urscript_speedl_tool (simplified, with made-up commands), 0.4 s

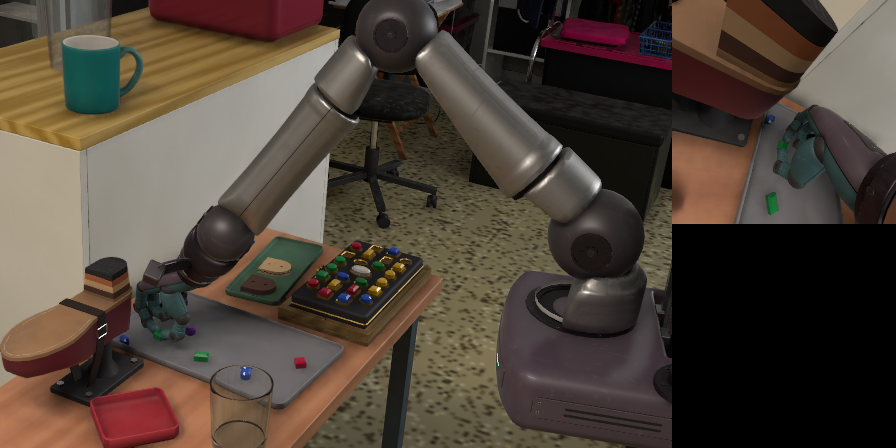R -199 787 1289, 0 100 0, -76 0 65, 4, tips 18 33 106, 18 59 108, 7 44 70, -9 40 62, -22 40 56. Camera 1584, 3 41 91, 100 -8 0

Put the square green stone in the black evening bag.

speedl(in_tool([-0.204, -0.024, -0.064, -0.01, 0.00, -0.15]), a=5)
rq_move(254)
set_thumb([0.000, 0.003, -0.001])
set_index([0.001, -0.002, -0.001])
set_middle([0.000, 0.000, -0.008])
set_ring([-0.001, 0.001, -0.008])
set_little([0.001, 0.002, -0.006])
